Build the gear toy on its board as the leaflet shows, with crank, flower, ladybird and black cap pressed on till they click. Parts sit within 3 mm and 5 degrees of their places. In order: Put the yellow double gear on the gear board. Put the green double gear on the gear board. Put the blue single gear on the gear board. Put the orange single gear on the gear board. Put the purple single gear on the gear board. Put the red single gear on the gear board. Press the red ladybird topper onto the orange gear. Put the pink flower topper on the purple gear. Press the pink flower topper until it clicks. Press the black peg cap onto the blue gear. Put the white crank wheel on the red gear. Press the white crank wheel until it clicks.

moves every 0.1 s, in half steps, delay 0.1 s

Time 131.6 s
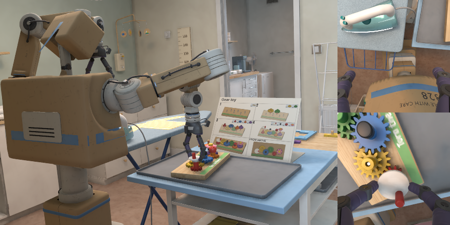C509 R519600599500600500556500417047t500467646i500531646e535508554 L423518640500600500586500449126t500575646i500426647e364458626

R497492498
R497494498
R497496498
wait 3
R498500499
R498502499498500499500
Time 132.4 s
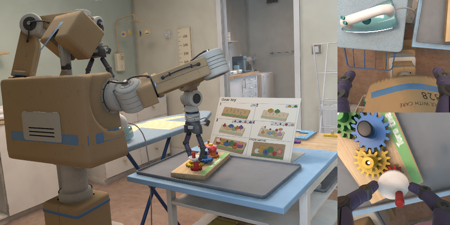C509 R519599599500600500556500417047t500467646i500531646e535507553 L423518640500600500586500449126t500575646i500426647e364458626

R497502498
hold
R498500499
R498500499
R498502499
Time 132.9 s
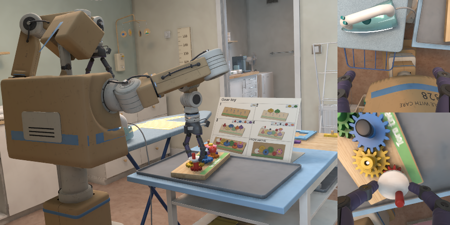C509 R519600599500600499556499417047t500467646i500531646e535508554 L423518640500600500586500449126t500575646i500426647e364458626

R498504499
R498496499
hold
hold
hold
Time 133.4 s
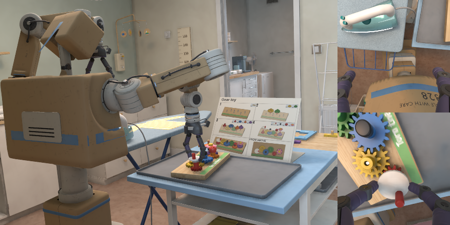C509 R519600599500600500556499417047t500467646i500531646e536508554 L423518640500600500586500449126t500575646i500426647e364458626

hold
hold
R497496501
R497494501
R498492499
R500492500
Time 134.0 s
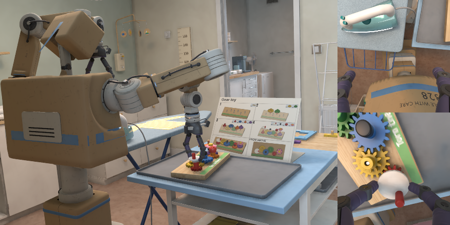C509 R519600599500600499556499417047t500467646i500531646e535508554 L423518640500600500586500449126t500575646i500426647e364458626

hold
hold
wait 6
R497500501502500501500
hold
R498500499
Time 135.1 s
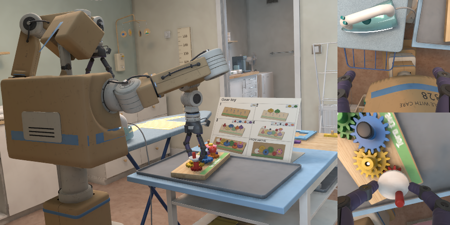C509 R519600599500600500556500417047t500467646i500531646e536508554 L423518640500600500586500449126t500575646i500426647e364458626

R498500499
R498500499
R498500499
R498502499
R497502501
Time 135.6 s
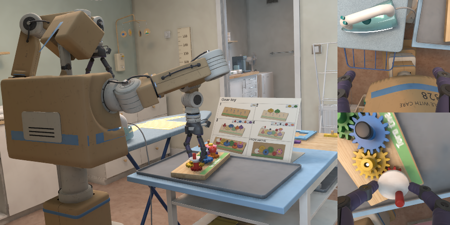C509 R520601599500600500556500417047t500467646i500531646e536508554 L423518640500600500586500449126t500575646i500426647e364458626

R496504500
R497506498
hold
hold
Rt500514497i500480495
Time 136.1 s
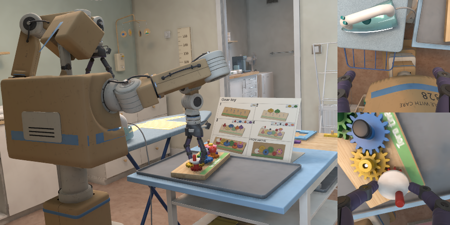C509 R520602599500600500556500417047t500467646i500531646e536509554 L423518640500600500586500449126t500575646i500426647e364458626

Rt500506499i500491499
Rt500499500i500501500
Rt500497500i500502500
Rt500496500i500504500
Rt500496500
R497496501t500498500i500504500
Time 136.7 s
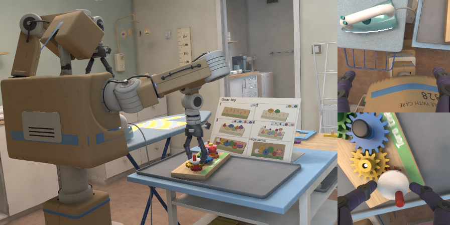C509 R520603599500600500556500417055t500463646i500535646e536509554 L423518640500600500586500449126t500575646i500426647e364458626

Rt500499500
hold
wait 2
R498484499
R499470502t500504500i500497500
R499474502t500512500i500488500
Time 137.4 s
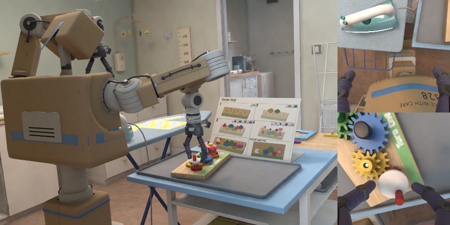C509 R520601599500600500556500417059t500461646i500538646e536509554 L423518640500600500586500449126t500575646i500426647e364458626

R497486501t500512500
Rt500512500i500488500
Rt500502500i500497500
R498498499t500506499i500490498
R498500499t500501500i500499500
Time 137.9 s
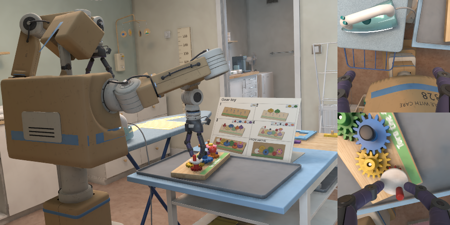C509 R520598600500600500556500417032t500476646i500525646e535507553 L423518640500600500586500449126t500575646i500426647e364458626

R497506498t500507499i500491498
R497512498t500501500i500499500
R497512498t500506498i500491497
R498512499t500498501i500503502
R498514499t500497502
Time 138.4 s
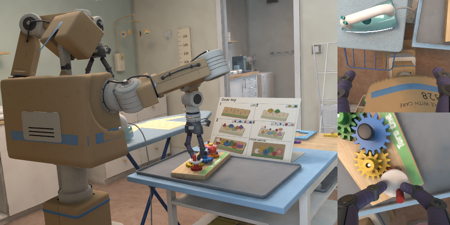C509 R520600600500600500556500417020t500481645i500518645e536508554 L423518640500600500586500449126t500575646i500426647e364458626

R499510497t500501500i500499501
R499498497t500506499i500492499
R499486497i500491498
R499482497t500496501i500506502
Rt500493502
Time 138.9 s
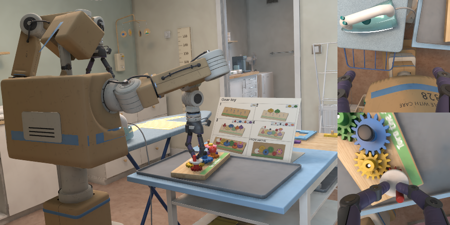C509 R520599600500600500556500417007t500486644i500510643e536508554 L423519640500600500586500449126t500575646i500426647e364458626

R494494499
hold
hold
R497470498
R495442497t500494500i500507500
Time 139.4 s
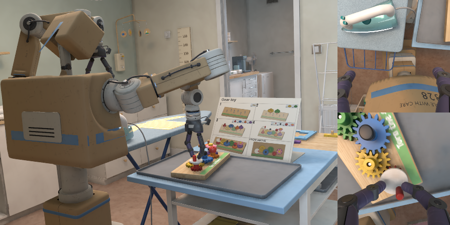C509 R520598600500600500556500417025t500479646i500520646e536508553 L423518640500600500586500449126t500575646i500426647e364458626

R492430493t500488500i500513500e487460486
R490432490t500489500i500511500e483452486
R486446488
R482458483
R482476483
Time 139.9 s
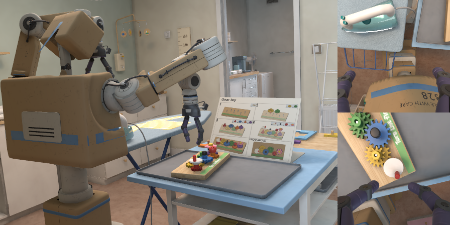C509 R518582598500600501556501417048t500467646i500532646e533498548 L423518640500600500586500449126t500575646i500426647e364458626

R486488488e493486496
R491494492
R495496497
hold
hold
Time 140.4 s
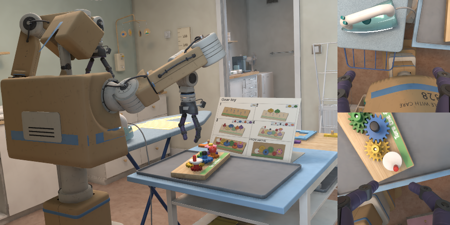C509 R515579595500600500556500417049t500466646i500533646e532495546 L423518640500600500586500449126t500575646i500426647e364458626

hold
hold
hold
hold
hold
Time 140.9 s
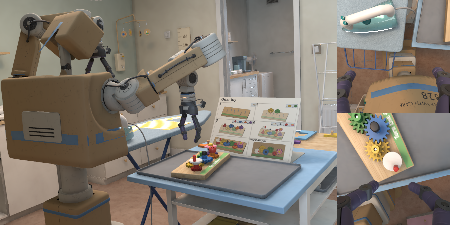C509 R516580595500600500556500417049t500466646i500533646e532496546 L423518640500600500586500449126t500575646i500426647e364458626

hold
hold
hold
hold
hold
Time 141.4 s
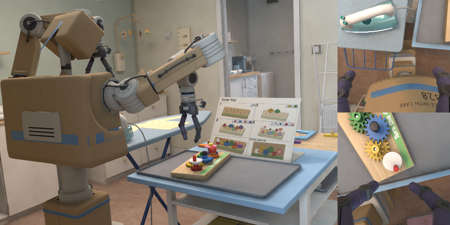C509 R516580595500600500556500417049t500466646i500533646e532496546 L423518640500600500586500449126t500575646i500426647e364458626

done
